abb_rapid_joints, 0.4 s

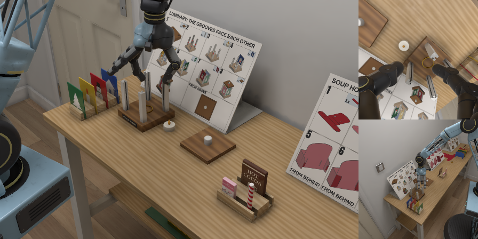R joints 19 27 25 111 -12 47 -102, 647 16 191, -4 3 -100, -40 92 4, 50, tips 0 -38 176, 30 125 157, 0 36 178, -30 125 157. Torso joints 515. Camera -317 -746 875, 68 47 -57, 57 -82 -1
MoveAbsJ [19.3,26.7,24.9,111.4,-12.4,47.1,-101.5], vmax, fine, tool0;
g_MoveTo 50.4;
Set_thumb [0.0,-38.0,175.7];
Set_index [30.3,124.8,156.9];
Set_middle [0.0,35.7,178.0];
Set_ring [-30.3,125.1,156.6];
Set_torso [514.8];

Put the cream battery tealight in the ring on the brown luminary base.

MoveAbsJ [24.8,29.0,29.8,110.7,-18.4,46.3,-129.5], vmax, fine, tool0;
g_MoveTo 51.3;
Set_thumb [0.0,-38.3,175.7];
Set_index [30.3,124.7,157.2];
Set_middle [0.0,36.4,178.3];
Set_ring [-30.3,124.9,157.2];
